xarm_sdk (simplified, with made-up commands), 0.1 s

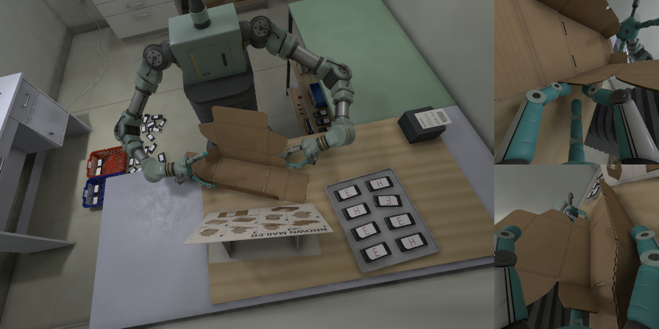R 477 -95 936, 5 99 -9, -1 -9 -100, 142, tips 0 -92 141, 79 45 141, -80 46 140. L 504 216 888, -4 -87 -50, -2 -50 87, 21, tips 0 18 147, 16 -9 147, -16 -10 146. Base. Camera 926 90 1785, -44 -4 -90, 17 98 -13
right.set_servo_cartesian([477.4, -95.1, 936.2, -95.3, 0.1, -2.8])
right.set_gripper_position(850)
right.move_thumb(0.0, -92.2, 140.6)
right.move_index(79.1, 45.4, 141.2)
right.move_middle(-80.4, 45.8, 140.4)
left.set_servo_cartesian([504.0, 216.4, 888.3, 119.8, 0.1, -2.5])
left.set_gripper_position(124)
left.move_thumb(0.0, 18.4, 146.7)
left.move_index(16.1, -8.8, 146.8)
left.move_middle(-15.7, -9.5, 146.5)
base.move(0.0, 0.0, 0.0)

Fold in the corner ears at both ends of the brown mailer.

right.set_servo_cartesian([477.5, -95.2, 936.4, -95.2, 0.1, -2.7])
right.move_thumb(0.0, -92.0, 140.8)
right.move_index(78.1, 45.4, 141.2)
right.move_middle(-78.9, 45.2, 141.1)
left.set_servo_cartesian([557.3, 220.4, 887.7, 120.1, 0.0, -2.4])
left.set_gripper_position(123)
left.move_index(16.0, -8.6, 147.0)
left.move_middle(-16.1, -10.1, 146.8)
base.move(0.1, 0.1, 0.0)
